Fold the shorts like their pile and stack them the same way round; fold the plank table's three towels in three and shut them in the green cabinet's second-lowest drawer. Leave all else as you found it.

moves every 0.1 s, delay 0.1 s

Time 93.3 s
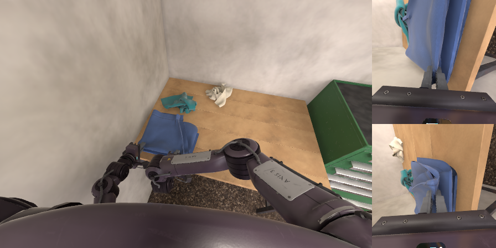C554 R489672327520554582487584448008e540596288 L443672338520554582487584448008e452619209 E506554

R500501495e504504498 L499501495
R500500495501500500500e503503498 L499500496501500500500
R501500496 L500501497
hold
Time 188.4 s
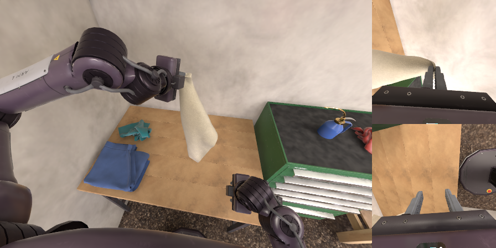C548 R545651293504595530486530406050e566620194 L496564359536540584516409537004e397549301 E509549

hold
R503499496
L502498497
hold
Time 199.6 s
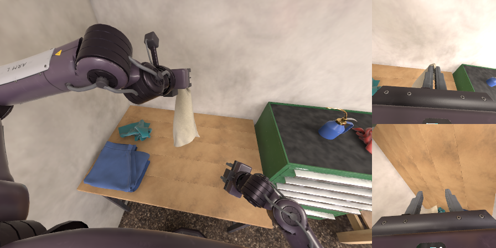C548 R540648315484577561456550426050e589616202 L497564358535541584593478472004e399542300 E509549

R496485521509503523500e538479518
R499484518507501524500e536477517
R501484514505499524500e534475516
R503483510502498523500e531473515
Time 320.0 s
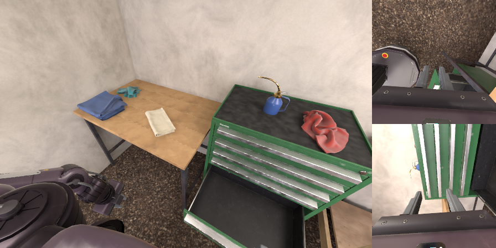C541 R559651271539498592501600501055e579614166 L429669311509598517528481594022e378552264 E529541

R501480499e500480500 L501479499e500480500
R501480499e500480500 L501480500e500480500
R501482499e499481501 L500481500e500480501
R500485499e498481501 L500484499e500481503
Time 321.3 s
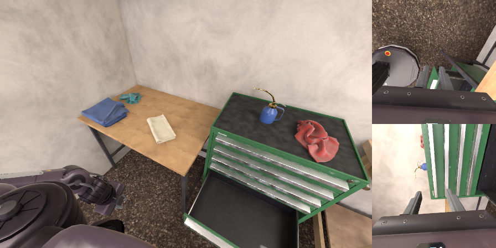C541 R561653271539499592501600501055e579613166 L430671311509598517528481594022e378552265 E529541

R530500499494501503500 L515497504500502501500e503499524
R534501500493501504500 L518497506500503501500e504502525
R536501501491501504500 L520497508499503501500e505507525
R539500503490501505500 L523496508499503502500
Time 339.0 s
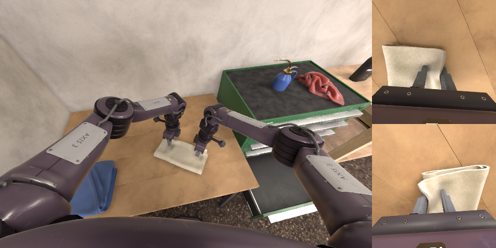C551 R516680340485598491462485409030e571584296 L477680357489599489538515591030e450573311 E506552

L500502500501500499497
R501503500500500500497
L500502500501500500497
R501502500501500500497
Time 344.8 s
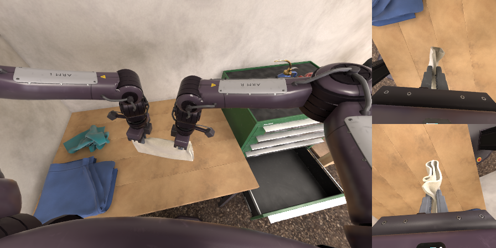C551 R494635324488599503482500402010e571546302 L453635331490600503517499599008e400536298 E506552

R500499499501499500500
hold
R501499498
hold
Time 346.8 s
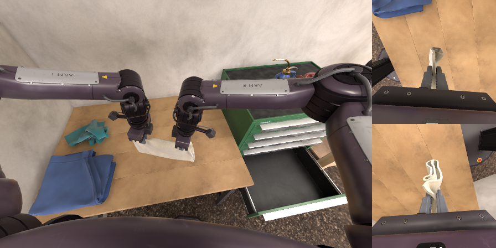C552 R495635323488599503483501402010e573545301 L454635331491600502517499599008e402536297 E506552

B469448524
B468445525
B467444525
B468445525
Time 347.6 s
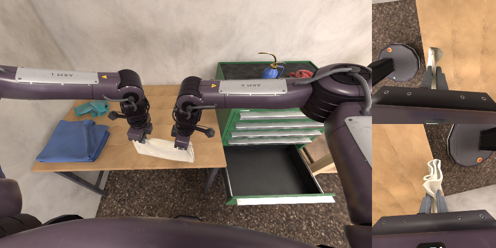C551 R494635325487599503482501402010e570546303 L453635332490599503517499599008e400536299 E506552

B484473512
B489482508
B495492504
B499496502
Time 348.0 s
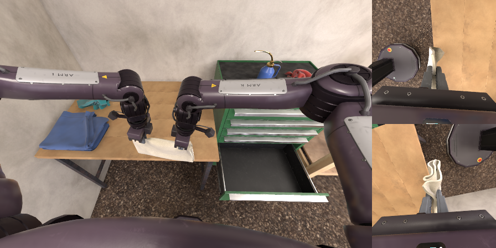C551 R494635325487599503483501402010e569546303 L452635332490599503517499599008e399536299 E506552

B500493502
B500485503
B500477504
B500470505
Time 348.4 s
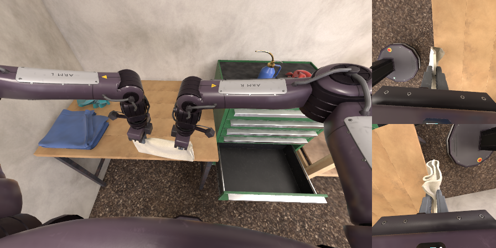C552 R495635324488599503482501402010e573546302 L454636331491600502517499599008e403536297 E506552

B501463506
B501457507
B501452508
B501448509
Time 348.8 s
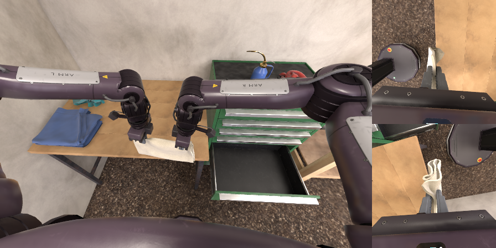C551 R495635324487599503482501402010e572546302 L453635332490599503517499599008e401536299 E506552

B501443510
B501439511
B501436512
B501433512
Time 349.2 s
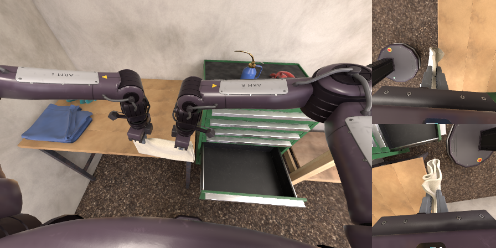C551 R495635324488599503482501402010e572546302 L453635331490600502517499599008e401536298 E506552

B502431512
B502431512
B501431512
B501432512
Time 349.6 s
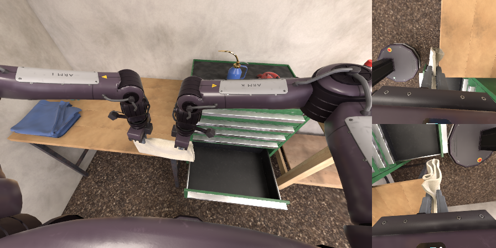C551 R494635324488599503482501402010e571546302 L453635332490599503517499599008e400536298 E506552

B502433512
B502436511
B501439511
B501442510
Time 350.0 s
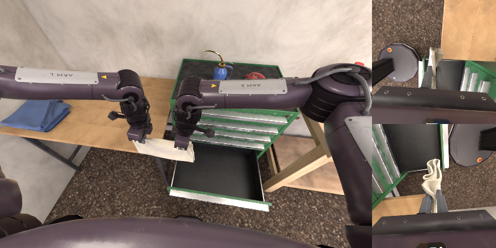C551 R494635324488599503482501402010e570546303 L453635332490599503517499599008e400536298 E506552

B501447509
B501452509
B501457508
B500463507
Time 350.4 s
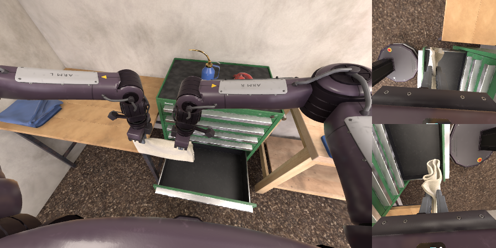C551 R494635324487599503482501402010e570546302 L452635332490599503517499599008e400536298 E506552

B500470505
B500476504
B500483503
B500491502
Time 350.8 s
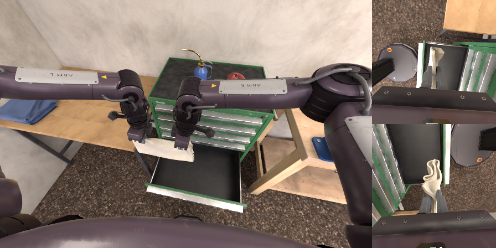C551 R494635324487599503482501402010e570546302 L452635332490599503517499599008e400536298 E506552

hold
hold
hold
hold
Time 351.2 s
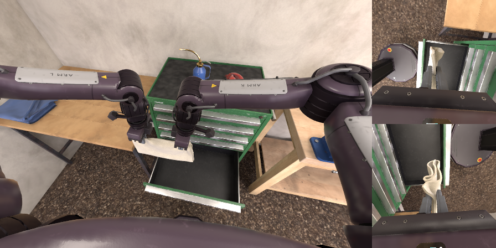C551 R494635324488599503482501402010e570546302 L453635331490599502517499599008e400536298 E506552

hold
hold
hold
hold
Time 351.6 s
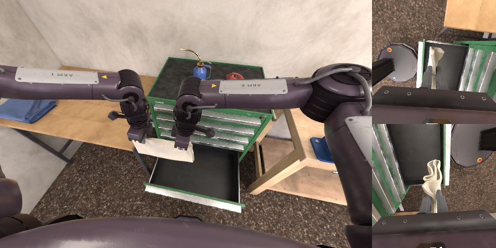C551 R494635324488599503482501402010e571546302 L453635331490599503517499599008e400536298 E506552

hold
hold
R505499497 L505498497
R509498496 L509497496
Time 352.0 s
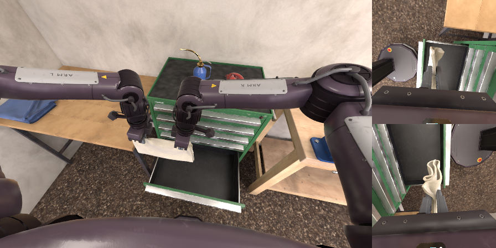C551 R494635324488599503482501402010e571546302 L453635331490600502517499599008e401536298 E506552

R511497496 L511497496
R511498496 L512497496
R511498495 L511498496499501500500
R509498496 L509498496
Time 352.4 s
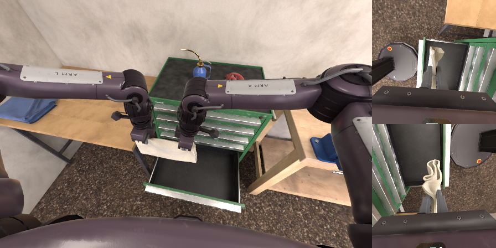C551 R498634323488599503482501402010e575545301 L457634330490599503517499599008e403536300 E506552

R505499497 L505498497
hold
hold
hold
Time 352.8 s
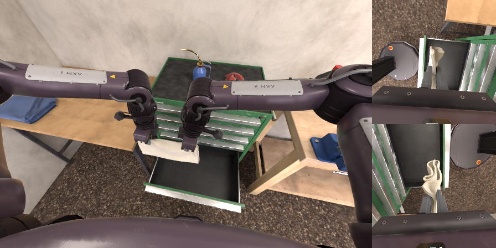C551 R500634322488599503482501402010e577545301 L459634330490600502518500598008e404536301 E506552

R501499499
hold
R501501499 L501501499
R501504499e500505500 L501504499e503504502
R501507499e500508500 L501507499e503508501
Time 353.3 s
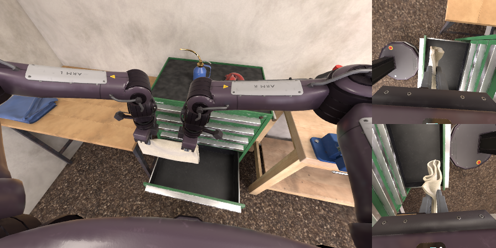C551 R500634322488599503482501402010e577545301 L459634330490600502518500598008e404536301 E506552

R501510499e500511500 L501510499e502512501
R501513499e500515500 L501513498e502515501
R500516499e500518500 L500516498e502517501
R500519498e500521500 L500519499e502521501
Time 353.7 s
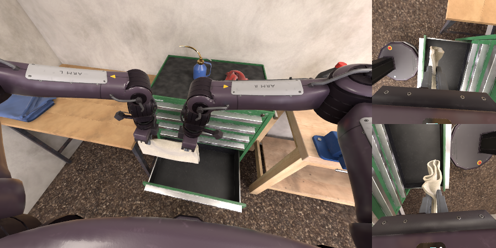C551 R500634322488599503482501402010e577545301 L459634330490600502518500598008e405535301 E506552

R501521498e500522500 L501521499e502523502
R501524499e499523500 L501524499e502524503
R501523499e499521501 L501522499e503522502
R501523499e499522500 L501522499e502522502
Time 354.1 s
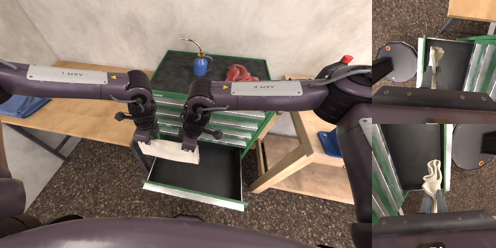C551 R500635322488599503482501402010e577546301 L459635330490600502518500598008e405536301 E506552

R501519499e500521500 L500519499e502521501
R501519499e500521500 L500519499e502521501
R501519499e500521500 L501520498e502521501
R500521499e499522500 L501521499e502523502
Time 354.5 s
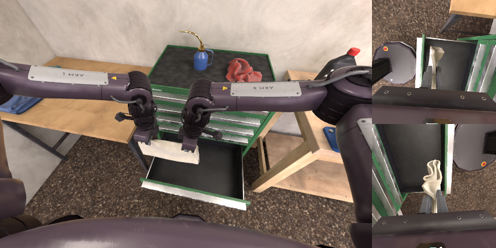C551 R500636322488599503483501402010e577546301 L459636330490600502518500598008e405536301 E506552

R500520499e499521500 L501519499e502521502
R501517499e500518500 L500516499e502518501
R501517499e500518500 L500518499e502519501
R501518498e500520500 L501519499e502521501
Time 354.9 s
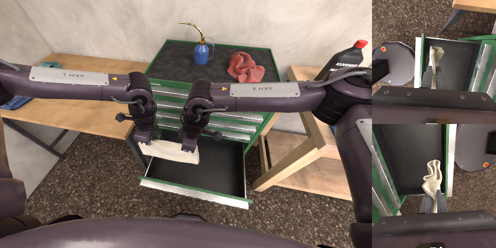C551 R500636322488599503482501402010e577546301 L459636330490600502518500598008e405536301 E506552

R501520498e500522500 L501520499e502522501
R501521499e500523500 L501521499e502523501
R500522499e499523500 L500522499e502523501
R500521499e499522500 L500520499e502522501
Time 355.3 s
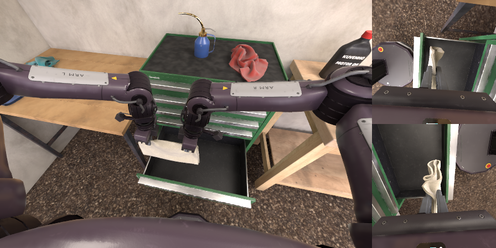C551 R500636322488599503483501402010e577546301 L459636330490600502518500598008e405536301 E506552

R501521499e500522500 L501520499e502522501
R501521499e500523500 L501521499e502523502
R501519499e500520500 L501519499e501521501
R501519499e499520500 L500519499e501521501
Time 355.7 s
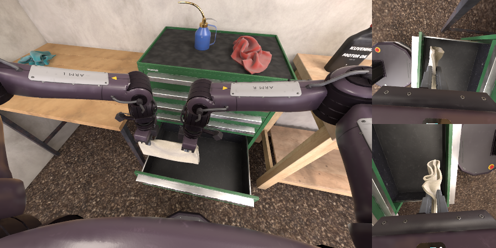C551 R500636322488599503482501402010e577546301 L459636330490600502518500598008e405536302 E506552

R500519499e499520500 L500519499e502521501
R500521499e499521500 L500520499e502521501
R501521499e500523500 L501521499e502523501
R501521499e500523500 L501521499e502523501
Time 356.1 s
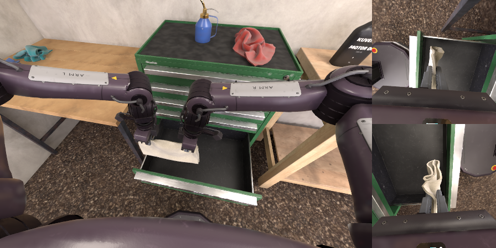C551 R500636322488599503482501402010e577546301 L459636330490600502518500598008e405536301 E506552

R501521499e500522500 L500521499e502523501
R500521499e500522500 L500520499e501522501
R500520499e500522500 L500520499e502522501
R501521499e500522500 L501521499e502522502
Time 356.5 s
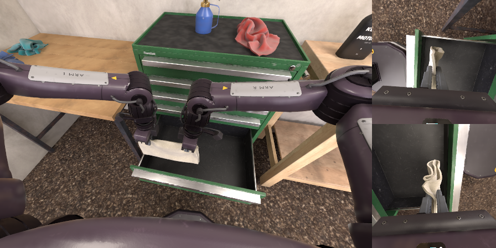C551 R500636322488599503482501402010e577546301 L459636330490600502518500598008e405536301 E506552

R501519499e500520500 L501519499e502520502
R501516500e500517500 L500516499e502517501
R500515499e499517500 L500516499e501518501
R500515499e500516500 L501515499e501518501
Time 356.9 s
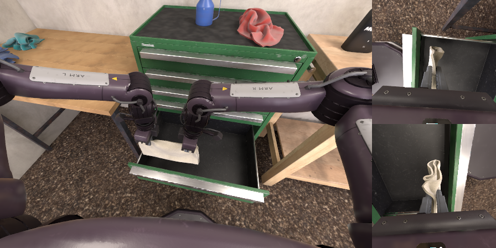C551 R500636323488599503482501402010e577546301 L459636330490600502518500598008e405537302 E506552

R500516499e500517500 L500516499e502518501
R501518499e500519500 L500518499e502519501
R501519499e500520500 L501518499e502520501
R501520499e500521500 L501519500e502521501
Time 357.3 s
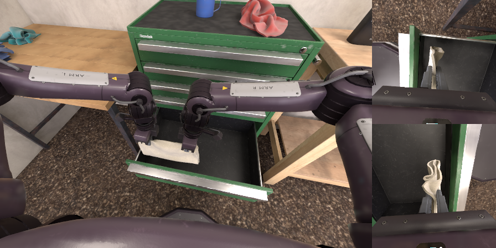C551 R500636322488599503482501402010e577546301 L459636330490600502518500598008e405537302 E506552

R500519499e500521500 L500518500e501521501
R500516499e500518500 L500516499e501519501
R500513500e500515500 L500513499e501516500
R501510499e500513500 L500510499e501514500
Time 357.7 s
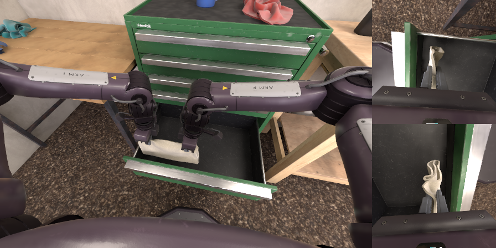C551 R500636322488599503482501402010e577546301 L459636330490600502518500598008e405536301 E506552

R501506499e500509500 L501506499e501509501
R500503500e500505500 L501503499e502505501
R500502499e501502500
hold
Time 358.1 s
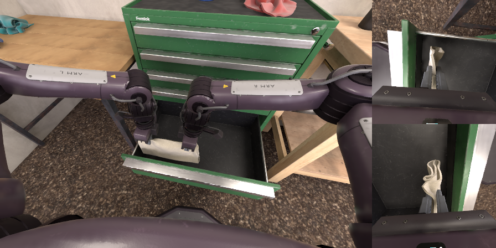C551 R500634323488599503482501402010e577545301 L459634330490600502518500598008e405536301 E506552

hold
hold
hold
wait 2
R501505499 L500505499
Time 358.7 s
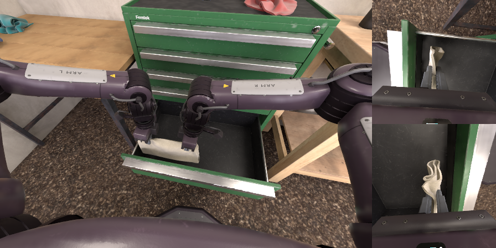C551 R500634323487599503482501402010e577545301 L459634330490600502518500598008e405535301 E506552

R501511499499500500500 L500511499
R500517500 L500517500
R500521500 L500520500
R501524500 L500524500
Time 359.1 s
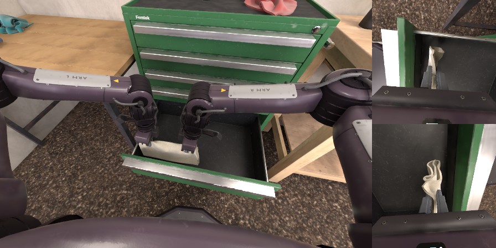C551 R500640323488599502482500402010e576547302 L459640330490600501518500598008e405538302 E506552

R501526500 L501526500501499501500
R501527500500499501500 L501527501
R501526502 L501526502500500500500e508512506
R502525506499500500500 L501525506499500500500e511512507
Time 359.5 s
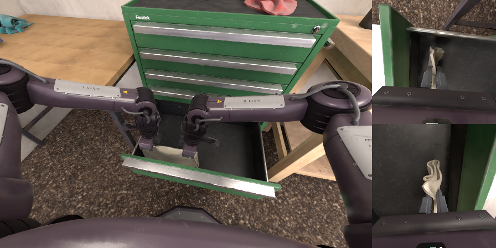C551 R500652323487599501482499402010e575554302 L459652331489599502517500598008e408544305 E506552

R502525509498500500500 L501524510e514513508
R503524513498499501500 L503523513498500500500
R504522515498499501500 L504522515498500500500
R504519517498500501500 L503520517498500501500
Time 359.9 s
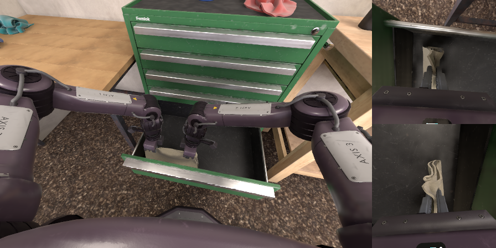C551 R501664328487599498483496402010e572561302 L460663336489599499517503598008e413550308 E506552

R504517519497500501500 L503517519497500501500
R505516520496500501500 L504515521497500501500
R505515522497500501500 L505515522497500501500
R505515522497499500500 L505514522496500501500
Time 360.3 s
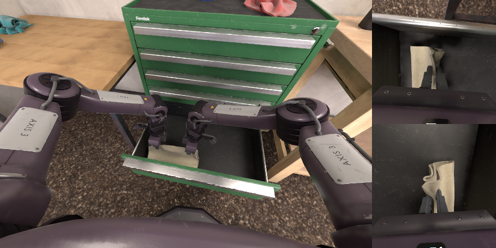C551 R503672337485599493482491402010e566566302 L462672345488599494517508598008e423556311 E506552

R505514521496500500500 L504513522496500500500
R504512519496500501500 L503512520497500500500e529523502
R504510516497500501500 L503510517497500501500
R504508512497500500500 L502508513497500501500
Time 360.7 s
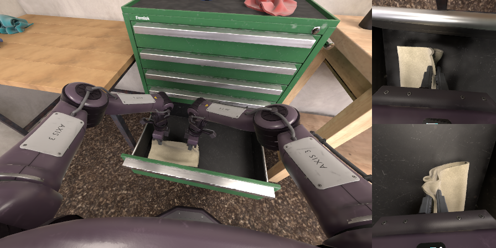C552 R504677346484598487483485403010e554570302 L463677354488598487517515597008e435564313 E506552

R502504510498500500500 L502504510
R500501505 L501501504
L501500500
L500499499
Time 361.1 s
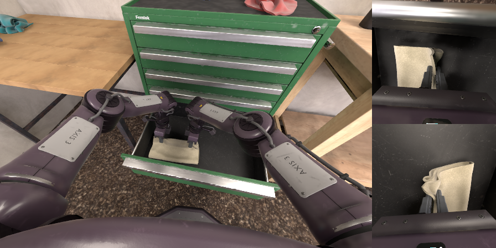C552 R505679351484598485483483403010e543575299 L464679358487598486517517597008e444569312 E506552

hold
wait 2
R501498497
R501498496 L499499498
hold
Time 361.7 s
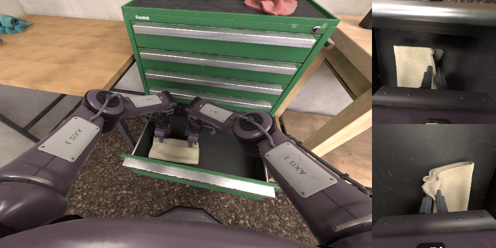C552 R505679350484598485483483403010e543574299 L464679358487598486517516597008e444569312 E506552

hold
hold
R501499497500500500520 L500498499500500500522
hold
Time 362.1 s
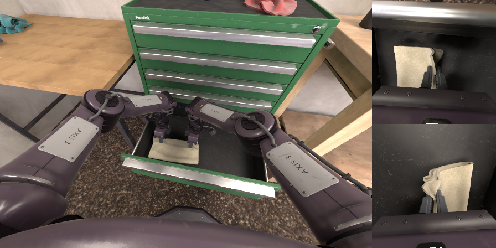C552 R505679350484598485483483403010e544574300 L464679358487598486517516597008e444569312 E506552

L499499499
hold
hold
hold
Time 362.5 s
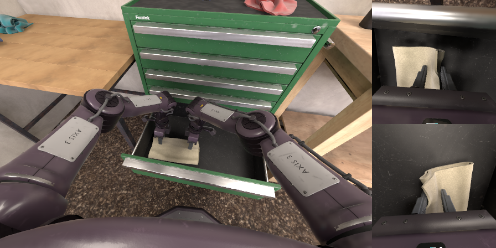C552 R505679350484598485483483403030e544574300 L463679358487598486517516597030e444569312 E506552

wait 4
R502497500 L500497500501500500500
R504495503503500500500 L500494504503500500500
R506493506505500500500 L500493508505500499500
R507493509507501499500 L501494510506500499500
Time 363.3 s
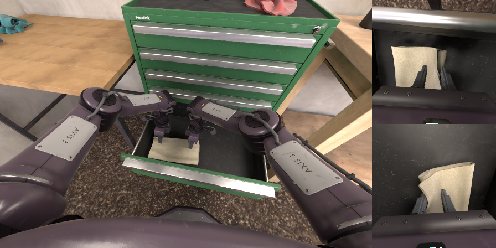C552 R506678351485598488483485403030e546573300 L463678359487599489517514598030e443568313 E506552

R506495511508501498500 L501495512508500499500
R505498511508500499500 L502498513508500498500
R503499512508500499500 L502500512508500498500
R503500513508500498500 L502500512508500499500
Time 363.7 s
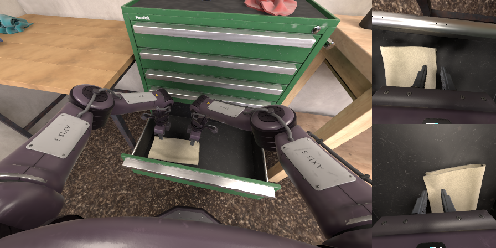C552 R508677357486599500482497402030e553571302 L464677365490599500518502598030e439566313 E506552

R502499513509500498500 L503499513508500499500
R503497513509500499500 L503498513508500498500
R503496513507500499500e500496500 L503497511507500498500
R503496510506500499500 L502495510506500499500
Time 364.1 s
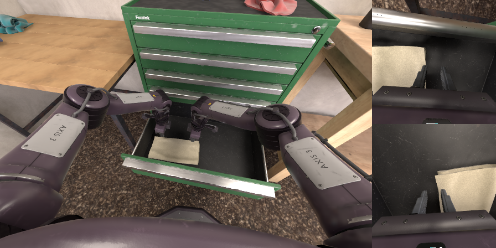C552 R509677363489599512482510402030e555570302 L465677371492599511517490598030e436565313 E506552

R501497506 L501496507504500500500
R502498502502500500500
R500499499
hold
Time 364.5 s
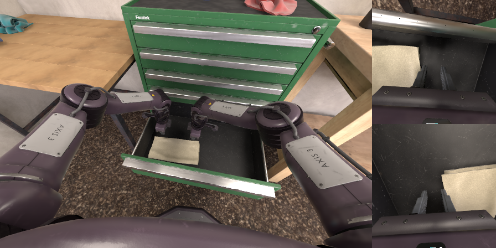C552 R510676365490598517482515403030e556569302 L465676374492598516517486597030e435565313 E506552

hold
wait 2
R500499500
hold
hold
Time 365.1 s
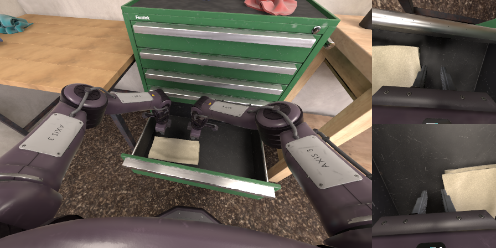C552 R509676366489598517482515403030e556569302 L465676374492598516517486597030e435565313 E506552

R500499499
hold
R500497498 L500497498
R500486495 L500486495
R499472491 L499472490501500499500
R498462484 L498461483
